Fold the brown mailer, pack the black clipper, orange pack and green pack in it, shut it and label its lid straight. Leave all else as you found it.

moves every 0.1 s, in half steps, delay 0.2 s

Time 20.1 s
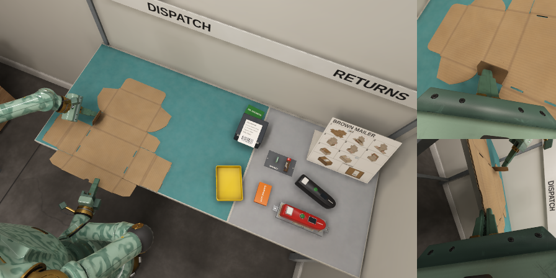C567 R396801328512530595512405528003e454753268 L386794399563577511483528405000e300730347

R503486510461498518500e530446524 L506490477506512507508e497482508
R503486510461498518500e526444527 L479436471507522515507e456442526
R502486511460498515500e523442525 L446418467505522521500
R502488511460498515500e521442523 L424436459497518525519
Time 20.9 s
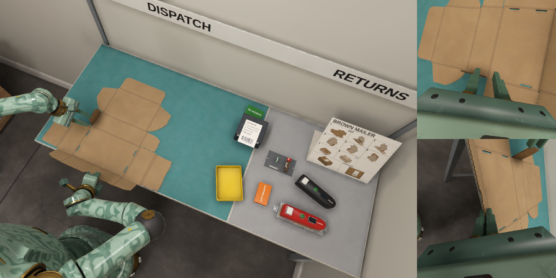C567 R397795332499575566530437572003e464732276 L378785386549587503464524410029e291718350

R506494513460498515500 L394502448483500523500
R505498515462500516500 L401506438486500520506
R507500515462500516500 L420516423490498515500
R507502515463500514500 L436526412496500511506e444490479
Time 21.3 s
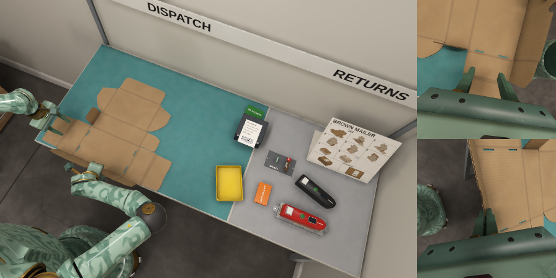C567 R399793335490589544535462586003e466721280 L356785376534594493462507408050e276713348

R507504515463498514500 L447532406499500508500e449498477
R505504515465498513500 L461530409500500506500
R503504510478500509500 L505520434
R501504503490500503500 L550506469
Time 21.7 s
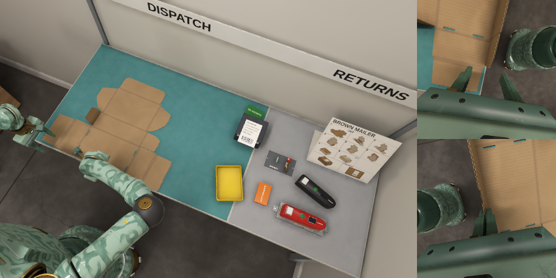C567 R400792339479596519538491592003e464716284 L342790358526596490463501407062e263712344

L565498509
L559498537
L558498541
L565498531502500501494
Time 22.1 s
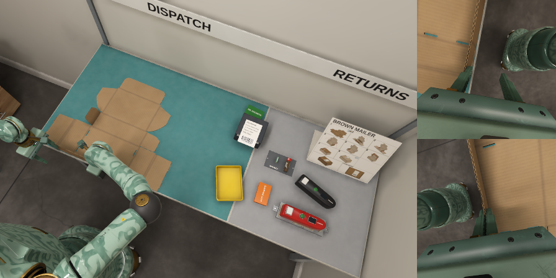C567 R400792340475596509539501592003e462715286 L348792351524596490462500407062e268714345

L572498514
L574498495501500498479
L568498476
L561498461501500498488e553498507
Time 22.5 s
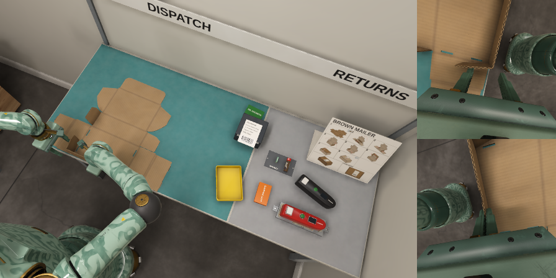C567 R400792340475596509539501592003e462715286 L361792358524597490463500407056e282715349

L553498454
L549498454
L552500464
L555498478
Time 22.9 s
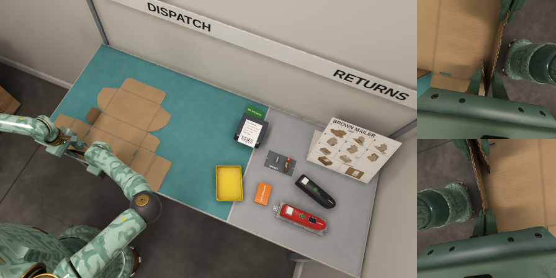C567 R401792340475596509539501592003e462715286 L374792351524596490463500407023e294715351

L537498486
L511500493500500500497
L499500497500500500497
hold
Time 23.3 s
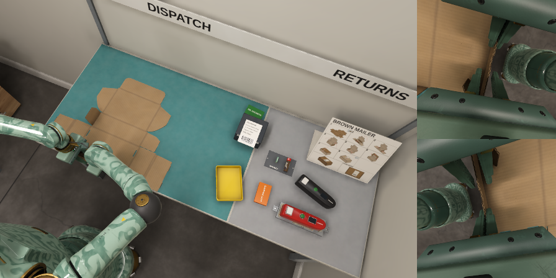C567 R401792340475596509539501592003e462715286 L385792346524597490462500407023e303716351

hold
L498500499500500500480
hold
hold
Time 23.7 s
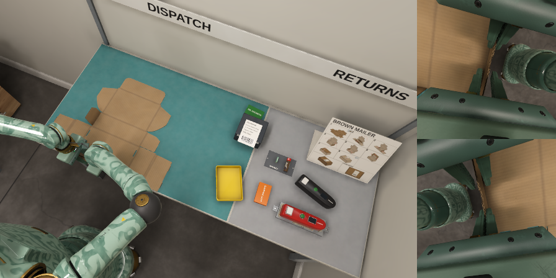C567 R401792340475596509539501592003e462715286 L384792345524597490462500407020e303716351

hold
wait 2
R500500500500500500500
hold
hold
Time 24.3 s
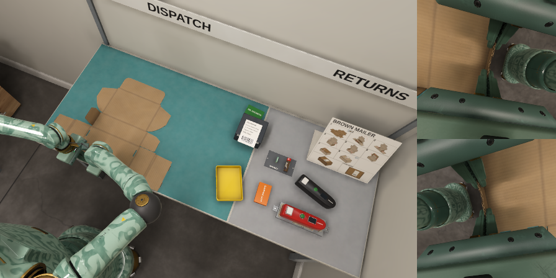C567 R400792340475596509539501592003e462715286 L384792345524597490462500407003e303716351

hold
R501500498500500500533
hold
hold
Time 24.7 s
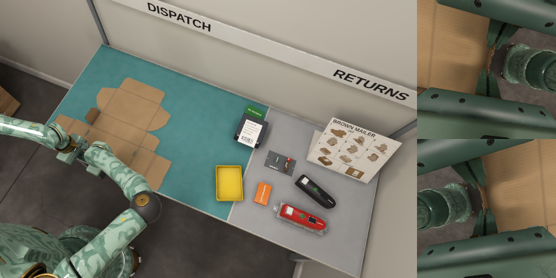C567 R400792340475596510539500592004e462715286 L384792345524597490462500407003e303716351

hold
R513500494
R548502479500498500500
R580502468
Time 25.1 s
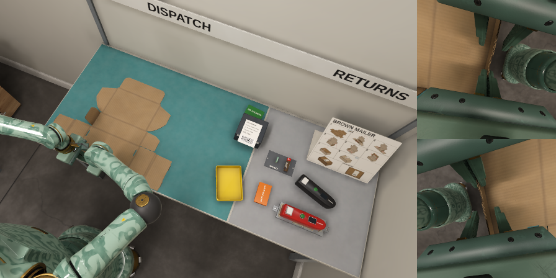C567 R401792340475596510539501592036e462715286 L384792345524597490462500407003e303716351

R596502465503500499500
R597502468
R598502472
R588500488
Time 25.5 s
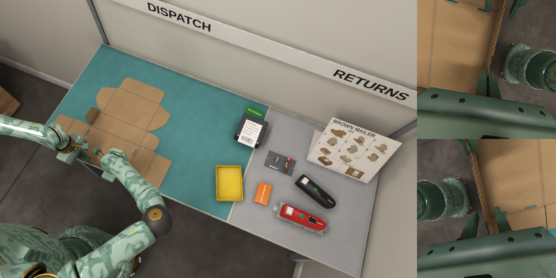C567 R417793334476596511538499592036e471715276 L384792345524597491462500407003e303716351

R567500521
R537500550
R505500566
R480498565e461500558 L498500499
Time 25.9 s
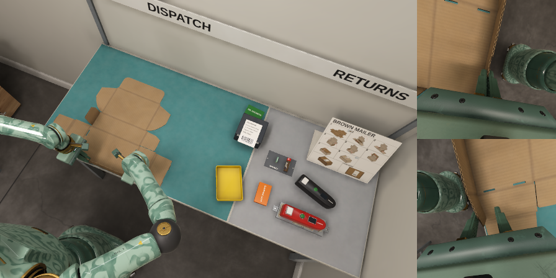C567 R434793334475596511538500592037e477715267 L384792345524597491463501407003e303716351

R458498557
R444498541
R431498519
R429498497500500500500
